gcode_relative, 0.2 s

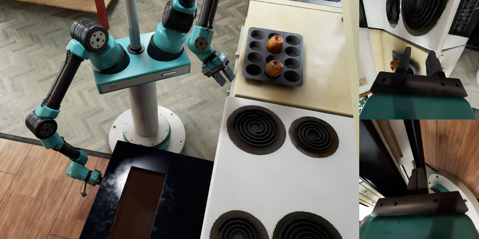R 389 -332 270, 45 76 -48, -25 -40 -88, 0. L 468 263 1021, 64 46 -62, -34 -55 -76, 36. Camera 1237 -217 1987, -54 20 -82, 32 95 2

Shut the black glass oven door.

T1 G91 G1 X0.0 Y0.0 Z0.0 A0.0 B0.0 C0.0 S5.0
T2 G91 G1 X0.6 Y0.4 Z-0.2
